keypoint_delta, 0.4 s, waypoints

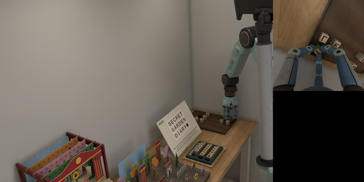R 473 915 1612, 0 100 0, -78 0 63, 17, tips 0 -18 147, 11 6 146, -15 10 147. Base. Camera 943, -4 39 92, 99 10 0

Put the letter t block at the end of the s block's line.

R500476499488500509511500490t500504498i498499499m505495498
